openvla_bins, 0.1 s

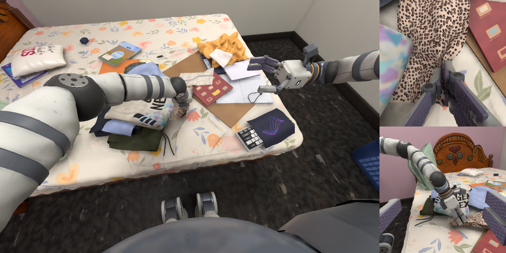R 206 -165 411, -100 0 8, 4 -83 55, 120. L -23 -118 665, 10 7 99, 98 -18 -8, 3. Camera 592, 0 -46 -89

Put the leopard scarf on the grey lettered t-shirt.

128 128 128 128 128 128 255 126 119 112 128 125 121 0
